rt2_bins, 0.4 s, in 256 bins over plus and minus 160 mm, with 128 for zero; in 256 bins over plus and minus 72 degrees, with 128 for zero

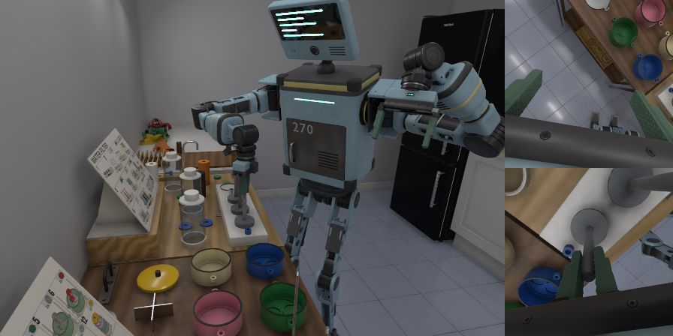R 403 -103 179, 1 -1 -100, -97 -26 -1, 14. L 395 392 457, 44 -1 -90, 0 -100 1, 110. Base. Camera 1247 589 654, -74 -58 -33, -62 79 1

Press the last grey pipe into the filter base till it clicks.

0 128 128 120 128 128 128 240 128 128 128 128 128 128 0 128 128 128
